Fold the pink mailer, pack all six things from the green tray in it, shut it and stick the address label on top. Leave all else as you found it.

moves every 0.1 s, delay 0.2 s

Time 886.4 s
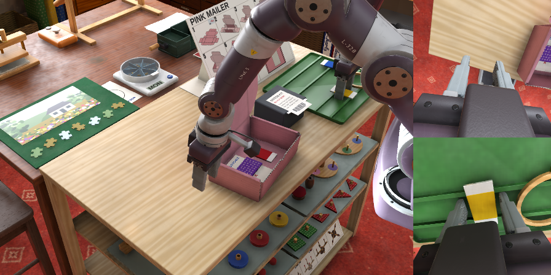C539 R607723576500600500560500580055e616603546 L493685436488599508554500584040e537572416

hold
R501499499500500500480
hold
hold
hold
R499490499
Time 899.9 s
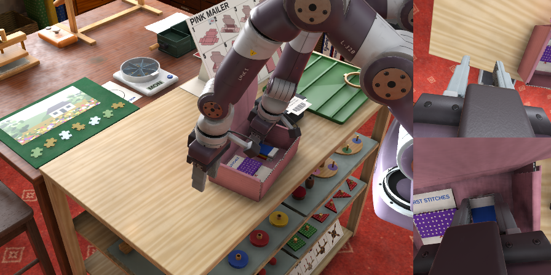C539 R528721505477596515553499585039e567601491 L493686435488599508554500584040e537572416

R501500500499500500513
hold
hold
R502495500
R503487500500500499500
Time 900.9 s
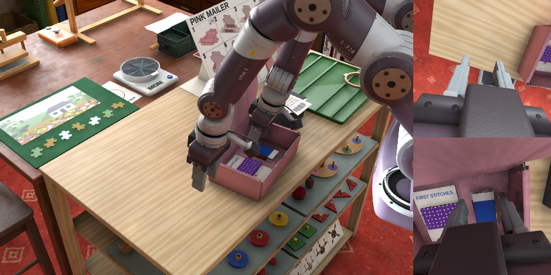C539 R529713505480597513554500584052e568592492 L493686435488599508554500584040e537572416

R513482498494500491500
R514482498493500491500
R514482502493500491500
R522485519495500493500
R531489538497500495500
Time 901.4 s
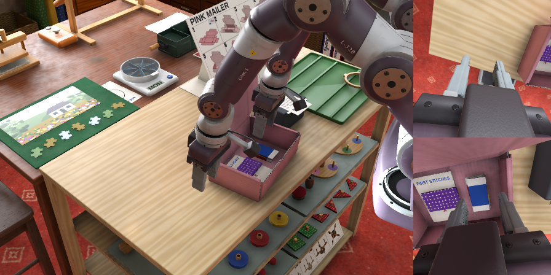C539 R535703505494600504554500584052e573585494 L493686435488599508554500584040e537572416

R538494550
R540496553
R543498552
R546499550
R548499548
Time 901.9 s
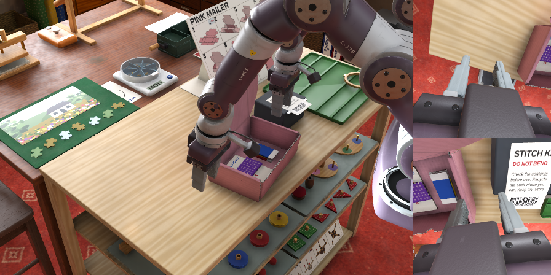C539 R551699526499600499553501584052e583581511 L493686435488599508554500584040e537572416

R550499547501500499500
R551499546
R550499546
R550501546
R550503546501501499500
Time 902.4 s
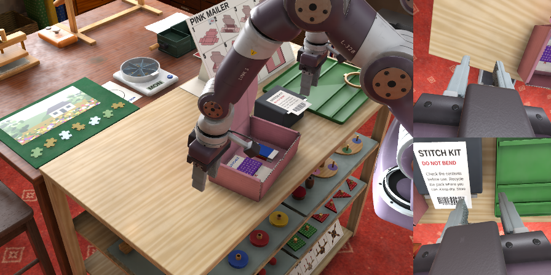C539 R576699551499600499553501585052e599580528 L493685435488599508554500584040e537572416

R550506545501502499500
R549510545501503499500
R549513545501503499500
R549514545502503499500
R549514544502504499500
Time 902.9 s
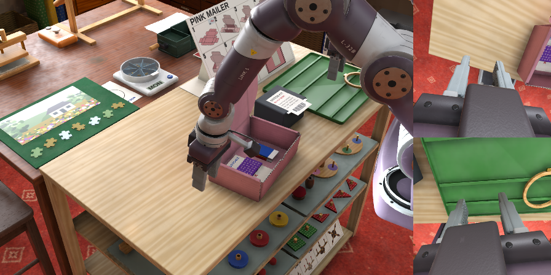C539 R599702572499600499555502583052e613585540 L493685436488599508554500584040e537572416

R549514544501504499500
R549514545501504499500
R545513541501504499500
R529508525
R512502509
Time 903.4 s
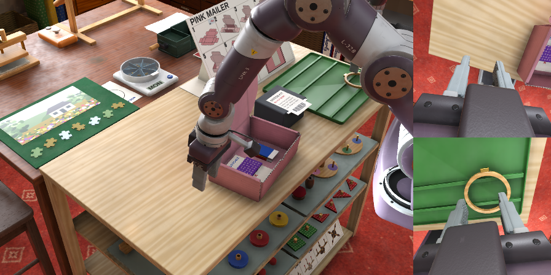C539 R626711598499600499561501579052e632603553 L493685436488599508554500584040e537572416

hold
hold
hold
R501499500
R501504500501500500473
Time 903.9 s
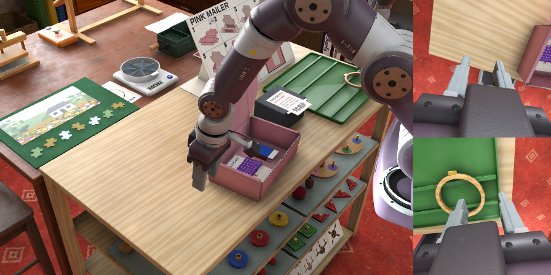C539 R631712603500600500562500578052e634605554 L493686435488599508554500584040e537572416

R500512499
R500517498500500499500
R500518499
R500516499
R500514499
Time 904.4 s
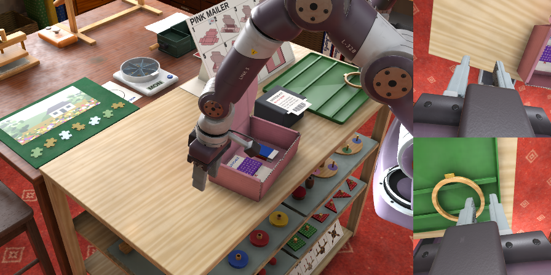C539 R631718603501600500562500578025e633610555 L493685436488599508554500584040e537572416

R501509498
R501504499
hold
hold
hold
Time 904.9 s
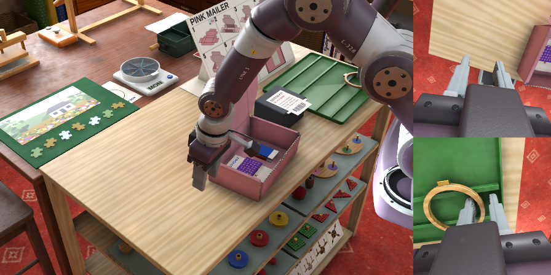C539 R631723603501600500562500578025e633614556 L493685436488599508554500584040e537572416

hold
R500498498
hold
R500498498
R500498498
hold
R500498499
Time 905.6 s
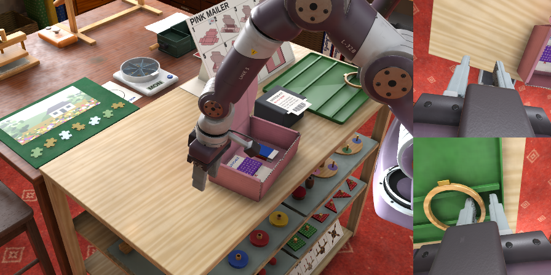C539 R631723602501600500562500578025e633614556 L493685436488599508554500584040e537572416

R500498499500500500482
hold
hold
hold
R500496499
R498482497
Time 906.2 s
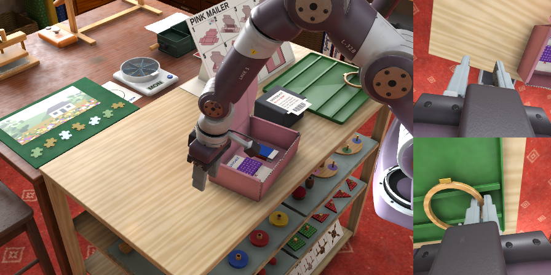C539 R630723602501600500562500578008e633614556 L493685436488599508554500584040e537572416

R494468492
R480467479501498500500
R466474467500497500500
R457479459499497500500
R454481456499497500500
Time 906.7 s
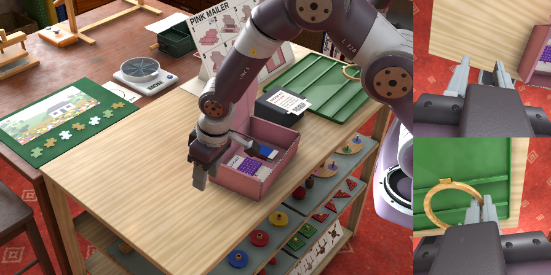C539 R623711595501600501560499580008e628599551 L493685436488599508554500584040e537572416

R453482454499496501500
R453483453499496501500
R453484453499497501500
R452485453499497501500
R452489453
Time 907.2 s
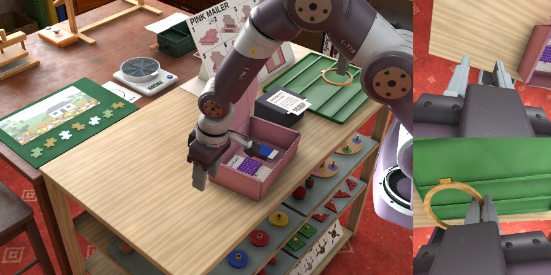C539 R599702572501600501556498583008e612585539 L493685436488599508554500584040e537572416

R452493453499498500500
R451497453
R451499452
R451500452
R452500452
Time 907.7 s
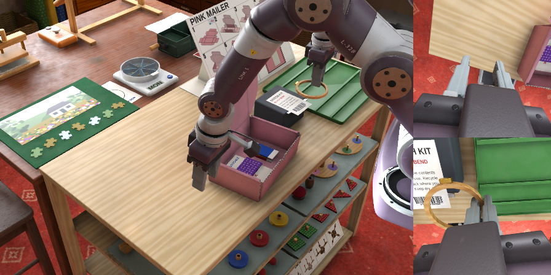C539 R573699548502600501553498585008e595580523 L493685435488599508554500584040e537572416

R453500452
R455500451
R457501450
R460501449
R463502449
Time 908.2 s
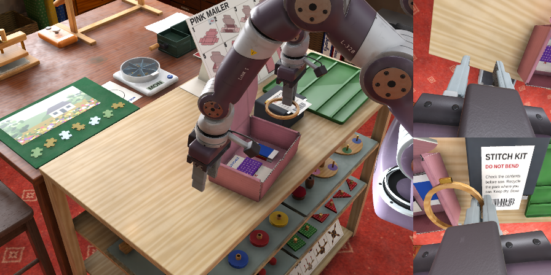C539 R549700524502600502553498585008e581582507 L493686435488599508554500584040e537572416

R466504451
R474515461499500502500
R482527472
R490536484
R496538492
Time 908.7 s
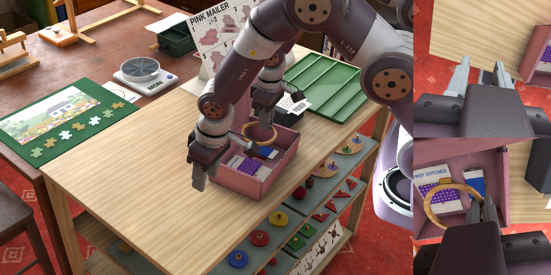C539 R535704503501600502553498585008e572587494 L493686435488599508554500584040e537572416

R499533497
R500524499
R501513499
hold
hold
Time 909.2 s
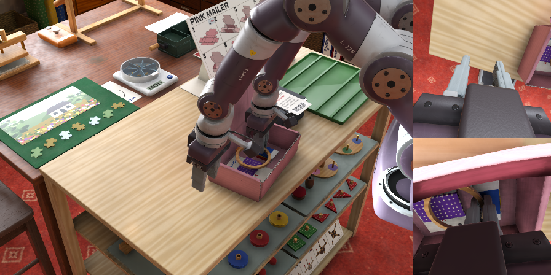C539 R532721500501600501553499585008e565602493 L493686435488599508554500584040e537572416

R502501500
R502501500499500500528 L501499500500500500496
hold
hold
hold
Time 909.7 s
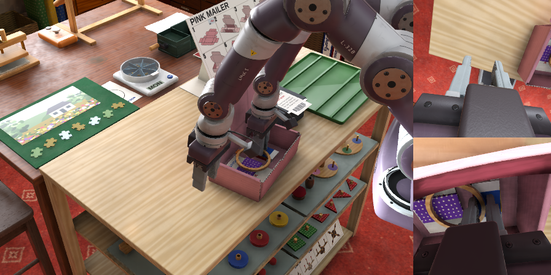C539 R532721500500600500553500585032e565602493 L493686435488599508554500584036e537572416

R502497500 L500499502499503500500
R503482501501500500500 L495497509496517501500
R505464503501500501500 L491495516492532502500
R510452509502500504500 L489494520491540502500
R518450516502500505500 L488493521491542502500
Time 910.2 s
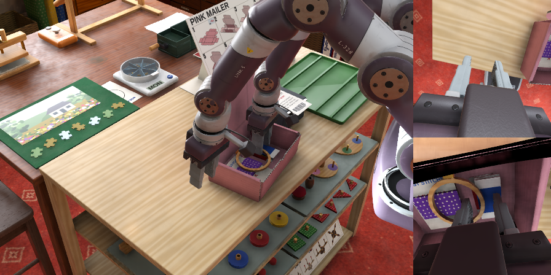C539 R533714500500600501553499585036e568595493 L490685439489599505573505569036e537574419

R527457526502500504500 L488493521491542502500
R533466536502500503500 L488494521491541503500
R537472543502501502500 L487495521491541503500
R539475546 L486494521490541503500
R540476547501500501500 L486493521491542503500
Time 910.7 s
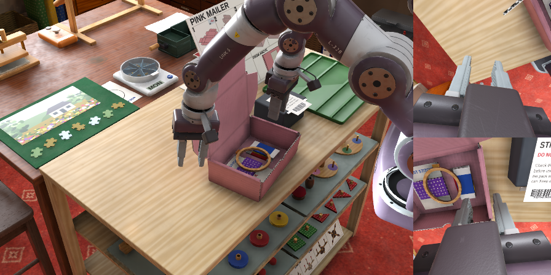C539 R547693515492600504553501584036e584576499 L483682449486599497599514498036e536578427

R540476547502500501500 L488494520492539502500
R540476547502500501500 L493496512495524502500
R538477543502500501500 L498498504498509501500
R525485527
R510494510
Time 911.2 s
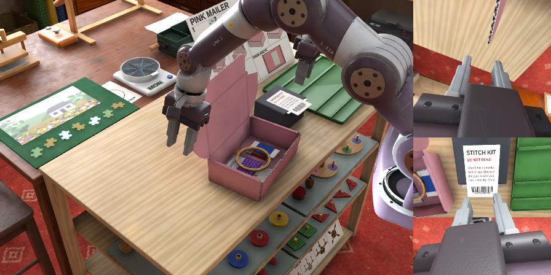C539 R566681539488599506553502585036e602566510 L478680457480598494584513447036e535581431

hold
hold
hold
hold
R502499500
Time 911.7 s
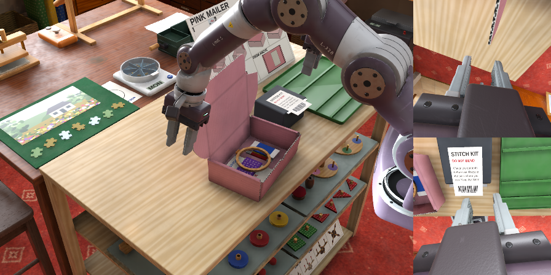C539 R568680542489599506553501584036e604566510 L478680457480598494584513447036e535581431

R502499500 L502499498
hold
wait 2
R501499500
R500499503502501501500
R497497509503504502500
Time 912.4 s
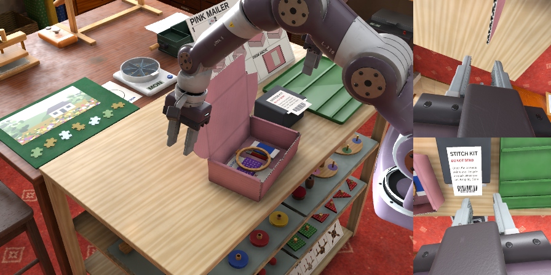C539 R569680542489599507554500584036e604566511 L478680457480598494584513447036e535581431

R494495515505506503500
R490494521507508505500
R487492526509510507500
R483488531510512510500
R479484535511513513500
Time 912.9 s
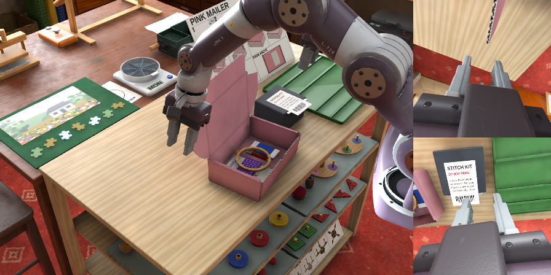C539 R566679548485598514560497580036e604566511 L478680457480598494584513447036e535581431

R474480538510514516500
R470475538509515520500
R467471536508514523500
R464466533506513526500
R461463528503511529500
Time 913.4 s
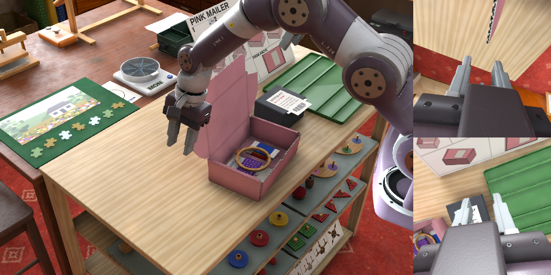C539 R551669568466586538579505561036e604567513 L478680457480598494584513447036e535581431

R459460522498508531500
R460460513493504531500
R462460505489501530500
R462462496486496528500e501508506 Le499500501
R457467483492482521500e497513510
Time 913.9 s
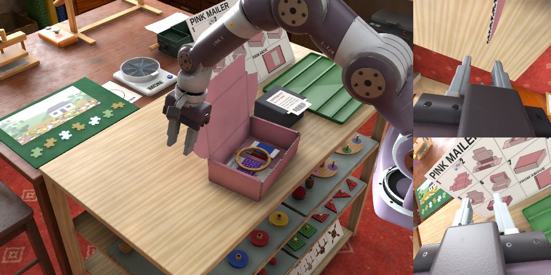C539 R530650580434562544575547546036e604568517 L478680457480598494584513447036e535581431

R453481468510462509500e490523513 Le499501501
R457498455526447500500e484529516
R472514448532443496500e484533515 Le500501500
R491526448531444495500e485534513 Le498501500
R507533453528446494500e487534511 Le499500501
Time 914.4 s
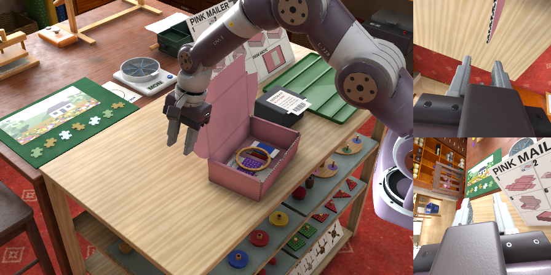C539 R508641566411546501528551582036e598579522 L478680457480598494584514447036e535581431

R520538460524450493500e488533509 Le499501501
R529540469521455491500e489531507 Le499502501
R534537478518460490500e491528505 Le499502501
R536533486514465489500e492526504 Le499502501
R535528492511470490500e493524503 Le499502502
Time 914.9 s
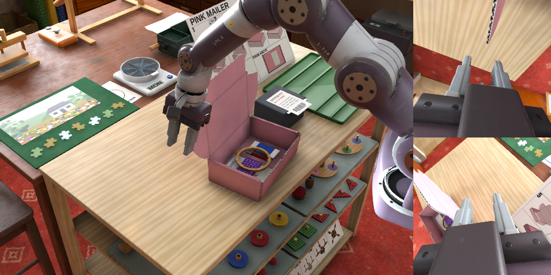C539 R513657547435564458456513589036e594592525 L478680457480598494584513447036e535580431

R532523496509476491500e494520502 Le499501500
R527517498507481492500e495515501
R520511499505486493500e496513501 Le500502500
R513507500503491496500e497509502
R506502500502496498500e498504502
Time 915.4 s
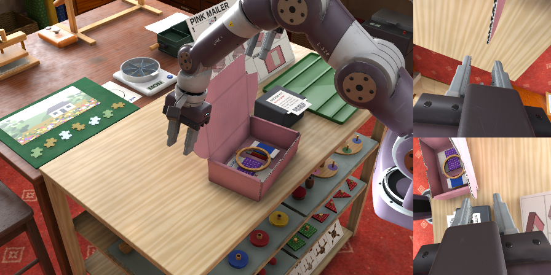C539 R530671544471581449420509559036e592601526 L478680457480598494584513447036e535581431

R503500499e499502501
Re499502501
hold
hold
hold
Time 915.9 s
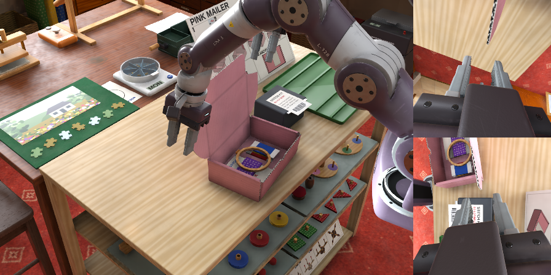C539 R533673544478584449416510553036e591603526 L478680457480598494584513447036e535581431

hold
R500499498
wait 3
R498511493 L506499509
R495522486 L510499517
R494525484 L512499520
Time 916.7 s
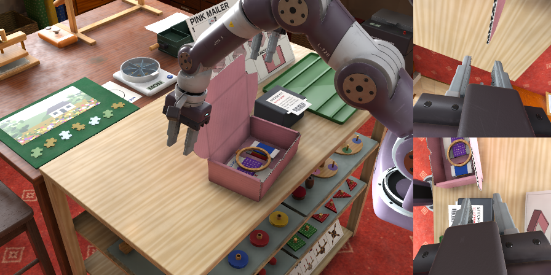C539 R532674544478584450416510553036e591604526 L478680457480598494584513447036e536581432

R495522485 L511499519
R496520485 L511499517
R496517488 L511500514
R498510492 L507500508
hold
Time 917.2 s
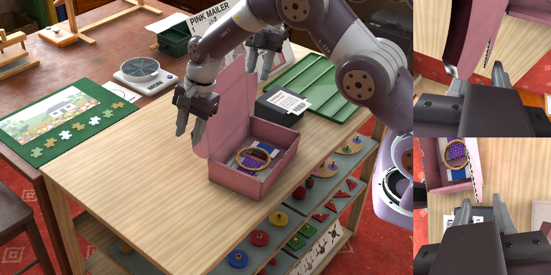C539 R529686536479584449416511553036e588608523 L484680468480598494584514447036e539582437

hold
hold
hold
L501499499
R501499499499500500464 L501499499500500501464
hold
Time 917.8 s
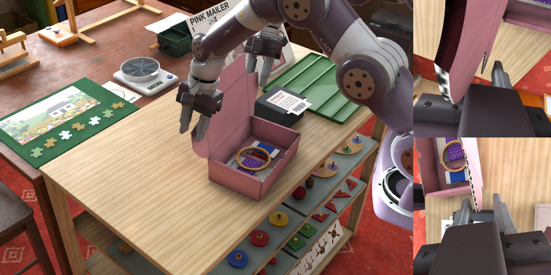C539 R529688535478584449416510553036e588608523 L485680469480598494584513447036e539582438

hold
hold
hold
hold
R503500497501504501500 L502500498502495501500
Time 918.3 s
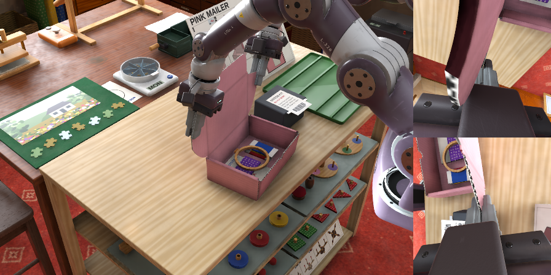C539 R529688535478583449416510553006e588608523 L486680469481598493584512447005e539582438

R508499494504512505500 L509499494502488500500
R513499488505522507500 L517500491504478500500
R517499482505533509500 L523500489506467501500
R517500478503540509500 L527501491507459501500
R514501477501543509500 L529502495508456500500
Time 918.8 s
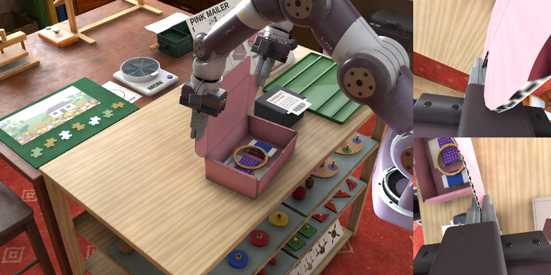C539 R532688532459583463430497572006e599596514 L490680466485598491594512468002e541579437

R510503479500540508500 L527504498507459500500
R506503484499531507500e520501467 L520504501506469500500
R503502487498523506500e510501478 L515504502505476499500
R501501489498520506500e504499485 L512503502505479499500
R500501489499519506500e500498487 L512503502505480500500
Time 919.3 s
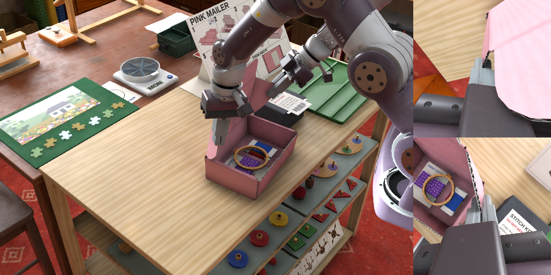C539 R538689524435576500488490599006e612593497 L502681464489599494594512531002e544575436

R499500489499521505500e497498487 L512502503505479499500
R498500488497523505500e494499486 L512501505505477499500
R497499488496524505500e487497487 L511501506506476499500e502500501
R496500489497524507500e479496488 L511502506507476500500e502500500
R497502489499523508500e473499487 L511504506508477502500e502500500
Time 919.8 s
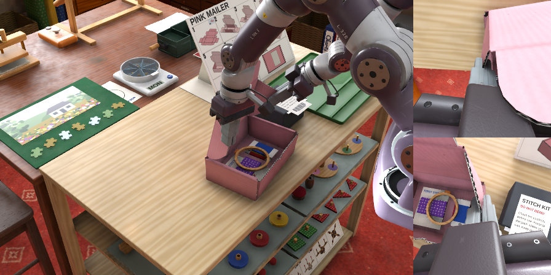C539 R539691518434571525532496595006e611591488 L508683467492600500572506569002e546574436

R500505491502517511500e475507488 L510507501509484506500
R503506493506508513500e481516491 L510509496510492510500e505499498
R504506496507502512500e487519495 L509508494508498511500e505497499
R503504498507500510500 L508506496506501508500
R503504499506499508500e489516499 L508506497504501506500e502503499
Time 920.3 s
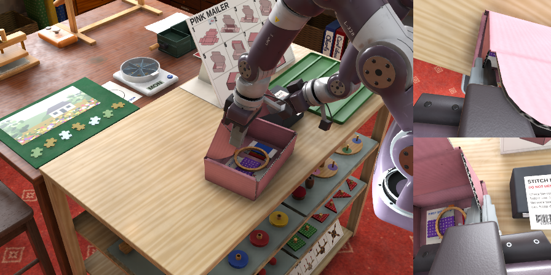C539 R540694513432558545557502582006e601596483 L513687468480597512549499587002e550571435

R504505499506498507500 L509508496504501506500
R503506499506498507500 L510509495505501507500
R504506498507499508500 L510511495506502509500
R504507497507499509500 L510512493506502510500
R503506497506499508500 L508511493505501508500
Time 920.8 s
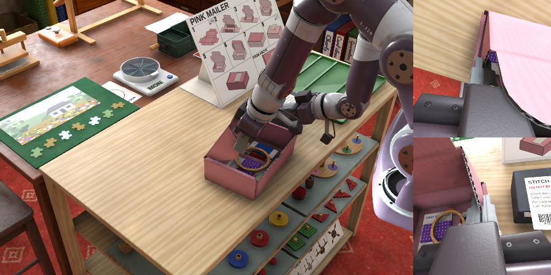C539 R541697513424543549554501584006e597605482 L514690467467592520552500586002e558577430

R501503498e485513500 L505507496503501504500
L502503498
R499500500500500500500
hold
L501501499500500499540
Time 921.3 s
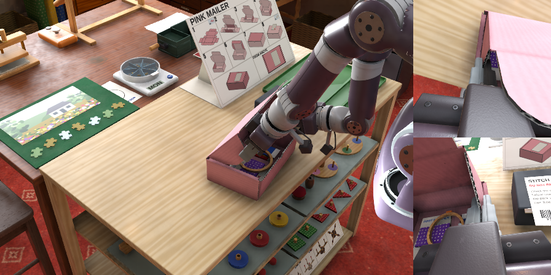C539 R542699512420533551554500584006e593611482 L516693465458587526553500584002e566585422

L501501499500500499540
L501500499500500500540
R501499500 L501499499500500500528
hold
hold
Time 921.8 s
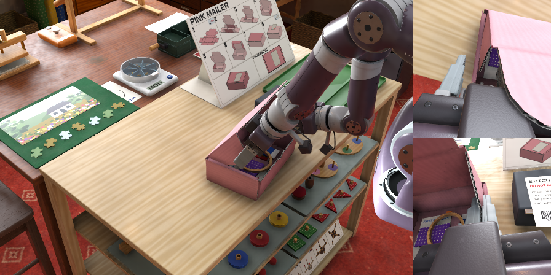C539 R542699512420533550554500584006e593611482 L516693465458587526553500585068e566585422

hold
L500499500e502502499
hold
hold
L501499500
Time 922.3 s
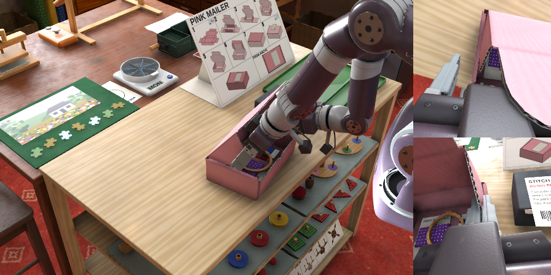C539 R542699512420533550554500584006e593611482 L516693465459587526553500585070e566585422

hold
L500499500
L501497498499501499500
L502493495497502497500e495489502
L503490493495503495500
L504489493494503493500
L504490492494503493500
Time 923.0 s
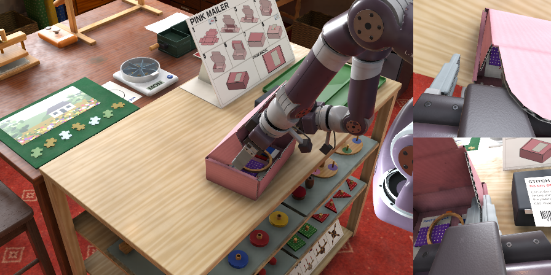C539 R542699512420533551554500584006e592611482 L517691464462589524555501584070e564581423

L503489492494503494500
L504489491494504494500
L501491490495505494500
L496494488495506496500
L492497487495507498500
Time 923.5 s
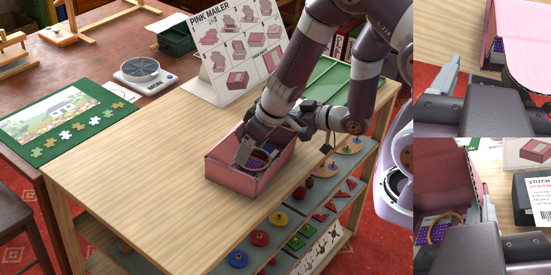C539 R542699512420533551554500584006e593611482 L518686460472595517560503580070e556570429

L491496486496507498500e495499491
L490494487496507498500e499500487
L493495487495508496500
L492489489494513495500
L489481495493527496500
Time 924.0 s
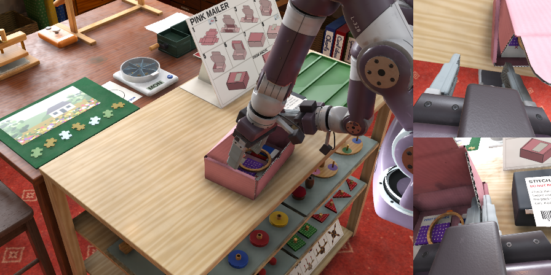C539 R542699512420533550554500584006e593611482 L514685453476596512569507572070e550566427

L484474501493540500500
L482471507493545505500
L484470512493547507500
L488470520492548507500
L494473528492546506500
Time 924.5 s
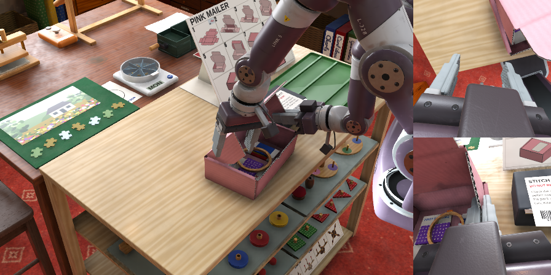C539 R542699512420533551554500584006e593611482 L507673452483598511597515521070e553563422

L503479535493537505500
L512486541495527503500
L522494547497516502500
L529500551499507501500
L532502552500503500500
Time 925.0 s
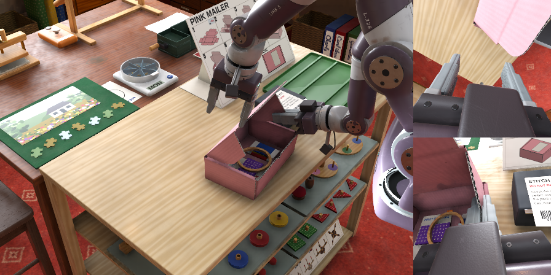C539 R542699512420533551554500584006e593611482 L506663467482598511588521457070e556562426

L532503550501503500500
L531504544501502500500
L531507533501502500500
L529511512
L526516495
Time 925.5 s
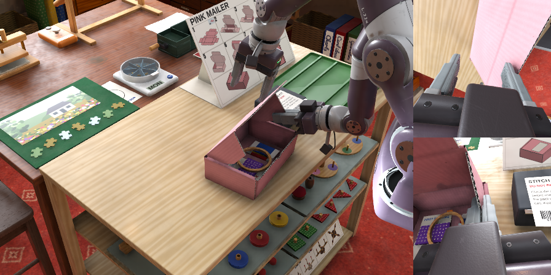C539 R542699512420533551554500584006e593611482 L521663493482598511583521448070e562567440

L520524489
L512531491
L503535497
L497530500
L501509498
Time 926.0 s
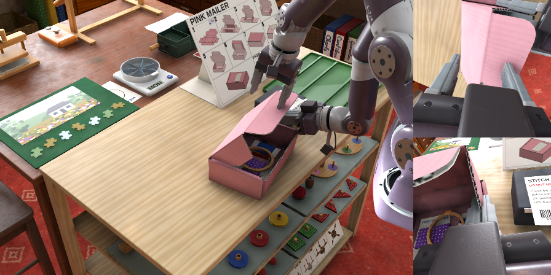C539 R542699512420533550553500584006e593612482 L533675495482598511582522448069e564571446

L506491495
L506488495
hold
L500500499
hold
